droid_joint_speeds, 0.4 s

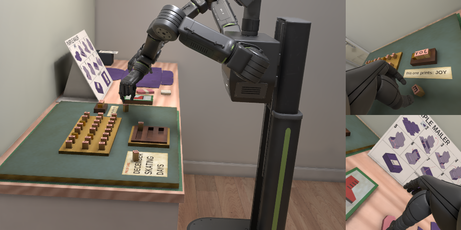R joints -15 132 -6 122 78 -22 59, 475 -353 918, 0 0 -100, 100 0 0, 81, tips 13 -10 103, 18 89 104, 3 90 105, -11 90 102, -24 88 86. L joints 116 -3 -123 94 88 -80 134, 502 -20 874, 0 0 -100, -74 -67 0, 15, tips 12 -20 104, 13 -59 105, 5 -36 62, -8 -33 55, -18 -33 50. Torso joints 616. Base. Camera 359 1654 1343, -2 -95 -30, -100 0 6

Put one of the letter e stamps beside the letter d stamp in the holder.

[0.00, 0.00, 0.00, 0.00, 0.00, 0.00, 0.00, 0.00, 0.000, 0.000, 0.000, 0.000, 0.000, 0.000, 0.000, 0.000, 0.000, 0.000, 0.000, 0.000, 0.000, 0.000, 0.000, -0.05, -0.03, -0.01, -0.06, -0.02, 0.01, -0.02, 0.82, 0.000, 0.000, 0.000, 0.000, 0.000, 0.000, 0.000, 0.000, 0.000, 0.000, 0.000, 0.000, 0.000, 0.000, 0.000, 0.000, 0.000, 0.000, 0.000]
